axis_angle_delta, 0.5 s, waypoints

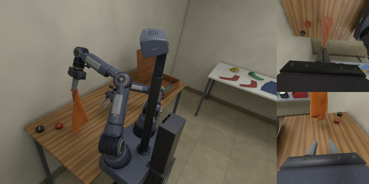R 443 -117 159, 16 81 -57, 99 -13 10, 39. L 473 104 411, 0 35 -94, -100 -1 0, 2. Base. Camera -321 626 1006, 44 -71 -55, -81 -58 11

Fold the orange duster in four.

right position: 0.0 0.0 0.0
left position: 0.0 0.1 0.0; rotation: -0.70 -0.30 -0.65 0.1; gripper: 0.0
base: -0.1 -0.2 0.0
